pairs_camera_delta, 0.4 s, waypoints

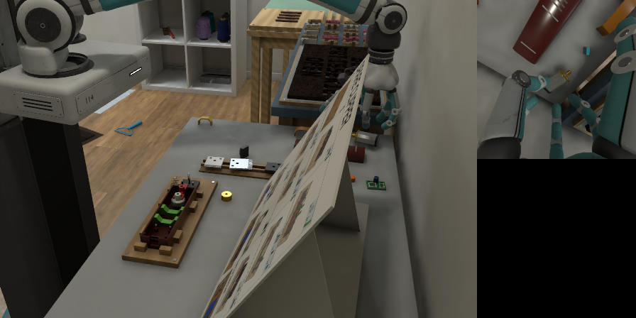R 330 -101 1173, -1 87 50, 49 -43 76, 45, tips 0 -31 146, 111 -36 129, 18 25 147, -18 25 146, -41 -13 147. Base. Camera 1364, 0 -87 -50

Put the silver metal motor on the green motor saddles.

position x=+1 y=+38 z=+22 rotation rx=-0.1 ry=-0.3 rz=-1.2 grip=+1 thumb thumb_x=+0 thumb_y=+0 thumb_z=+0 index index_x=+0 index_y=+0 index_z=+0 middle middle_x=+0 middle_y=+0 middle_z=-1 ring ring_x=+0 ring_y=+0 ring_z=+0 little little_x=+0 little_y=+0 little_z=+0 | base forward=+0 left=+0 turn_left=+0.0
